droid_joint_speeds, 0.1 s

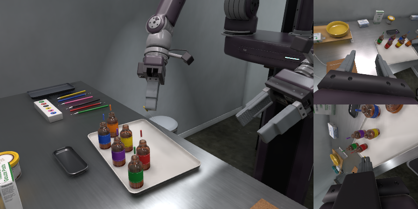R joints -3 26 49 69 78 21 -21, 583 -79 981, 46 38 -80, -58 -56 -60, 3. L joints 14 22 39 100 -49 -40 -164, 555 198 1026, 75 -32 -59, -41 -91 -3, 60. Torso joints 786. Camera 961 411 1252, -58 -71 -40, -77 63 -1

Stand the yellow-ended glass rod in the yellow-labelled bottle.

[-0.09, -0.32, 0.35, -0.17, -0.02, -0.34, -0.57, 1.00, 0.00, 0.00, 0.00, 0.00, 0.00, 0.00, 0.00, 0.37, 0.000]
